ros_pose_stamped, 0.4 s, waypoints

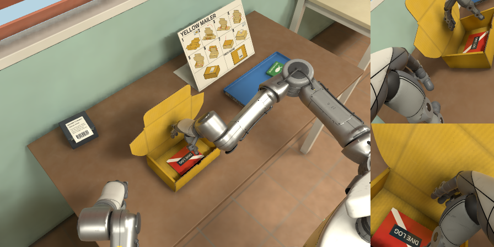R 661 11 905, 0 -1 -100, 100 -4 0, 101, tips 9 -8 134, 25 109 136, 7 109 135, -11 109 131. L 607 334 972, 9 -10 -99, -66 73 -14, 10, tips 17 -32 122, 18 -70 124, 7 -47 80, -11 -43 71. Base. Camera 187 486 1901, 43 -43 -79, -71 -70 0
right_pose: {position: {x: 0.6607, y: 0.0115, z: 0.9051}, orientation: {x: 0.723, y: 0.691, z: -0.002, w: 0.002}}
right_gripper: {position: 0.1008}
right_thumb: {thumb_x: 0.0091, thumb_y: -0.0076, thumb_z: 0.1338}
right_index: {index_x: 0.0251, index_y: 0.1093, index_z: 0.1356}
right_middle: {middle_x: 0.0066, middle_y: 0.1094, middle_z: 0.1353}
right_ring: {ring_x: -0.0110, ring_y: 0.1094, ring_z: 0.1310}
left_pose: {position: {x: 0.6071, y: 0.3340, z: 0.9722}, orientation: {x: -0.359, y: 0.931, z: -0.065, w: 0.025}}
left_gripper: {position: 0.0104}
left_thumb: {thumb_x: 0.0166, thumb_y: -0.0317, thumb_z: 0.1219}
left_index: {index_x: 0.0184, index_y: -0.0696, index_z: 0.1237}
left_middle: {middle_x: 0.0070, middle_y: -0.0469, middle_z: 0.0804}
left_ring: {ring_x: -0.0110, ring_y: -0.0430, ring_z: 0.0714}
base: {forward: 0.0000, left: 0.0000, turn_left: 0.000}

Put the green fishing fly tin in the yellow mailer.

right_pose: {position: {x: 0.6511, y: -0.0536, z: 0.9715}, orientation: {x: 0.719, y: 0.695, z: -0.002, w: 0.001}}
right_gripper: {position: 0.0741}
right_thumb: {thumb_x: 0.0118, thumb_y: 0.0070, thumb_z: 0.1340}
right_index: {index_x: 0.0250, index_y: 0.0967, index_z: 0.1357}
right_middle: {middle_x: 0.0065, middle_y: 0.0969, middle_z: 0.1353}
right_ring: {ring_x: -0.0110, ring_y: 0.0955, ring_z: 0.1310}
left_pose: {position: {x: 0.6067, y: 0.3339, z: 0.9726}, orientation: {x: -0.359, y: 0.931, z: -0.065, w: 0.025}}
left_gripper: {position: 0.0099}
left_thumb: {thumb_x: 0.0168, thumb_y: -0.0316, thumb_z: 0.1219}
left_index: {index_x: 0.0184, index_y: -0.0698, index_z: 0.1237}
left_middle: {middle_x: 0.0070, middle_y: -0.0468, middle_z: 0.0804}
left_ring: {ring_x: -0.0110, ring_y: -0.0429, ring_z: 0.0714}
